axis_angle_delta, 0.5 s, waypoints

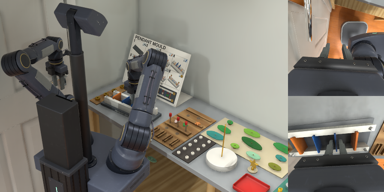R 460 77 57, 0 0 -100, -9 -100 0, 18. L 184 342 213, 0 0 -100, -9 -100 0, 41. Camera -1077 -991 1236, 71 47 -52, 55 -84 0

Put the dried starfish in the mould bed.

right position: 0.4 -2.0 5.4; rotation: 0.48 -0.87 -0.05 0.5; gripper: 3.2
left position: 0.0 0.0 0.0
